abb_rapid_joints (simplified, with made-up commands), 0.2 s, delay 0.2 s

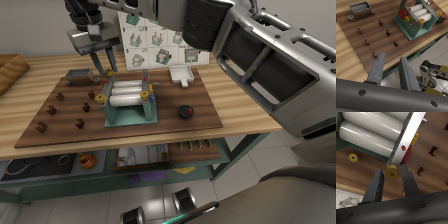R joints 99 -5 -87 48 -85 98 -151, 529 37 932, 0 0 -100, -40 92 0, 31. L joints 124 100 -94 116 -53 77 -33, 358 329 1040, 44 -63 -64, -82 -57 0, 26. Torso joints 298. Base. Head -19 50. Camera 113 -25 1167, 61 -21 -77, -32 -95 0
T_ROB_R: MoveAbsJ [99.1,-4.6,-87.0,47.6,-84.7,97.9,-150.6], v10, fine, tool0;
T_ROB_R: g_MoveTo 30.7;
T_ROB_L: MoveAbsJ [123.5,100.4,-93.6,116.1,-53.2,77.0,-32.6], v10, fine, tool0;
T_ROB_L: g_MoveTo 26.3;
Set_torso [298.2];
Set_base [0.0,0.0,0.0];
Set_head [-18.9,50.0];

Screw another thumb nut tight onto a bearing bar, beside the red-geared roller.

T_ROB_R: MoveAbsJ [99.1,-4.6,-86.8,47.6,-84.9,98.0,-161.4], v10, fine, tool0;
Set_head [-18.7,50.0];
